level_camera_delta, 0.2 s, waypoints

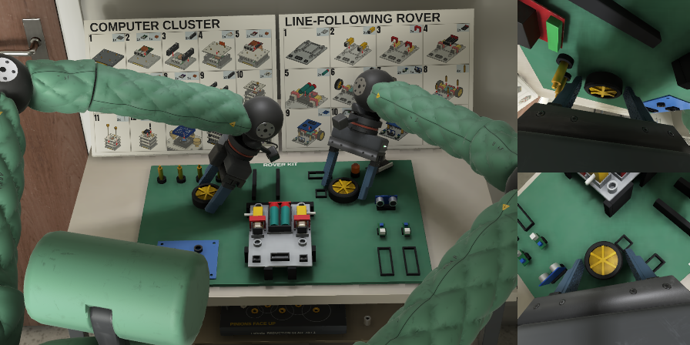R 126 1164 1358, -31 82 -48, -84 0 55, 76. L -156 1164 1351, -56 82 -11, 20 0 -98, 76. Camera 1190, -3 64 77, 100 4 0

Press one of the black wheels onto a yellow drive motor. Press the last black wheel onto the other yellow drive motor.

R500501500500500499460 L500500501500500500460
